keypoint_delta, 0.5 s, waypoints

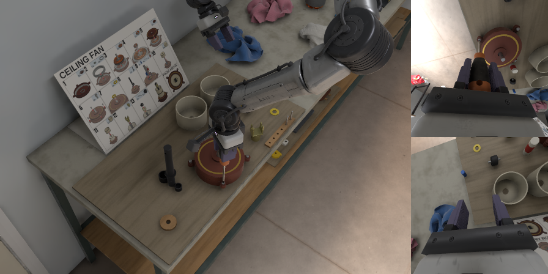R 61 926 1172, 48 75 -46, -68 0 -73, 50. L 50 903 688, 0 100 0, -42 0 91, 33. Base. Camera 1105, 0 78 63, 100 0 0

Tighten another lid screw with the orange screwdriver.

R500500500 L500499501506500462494500534
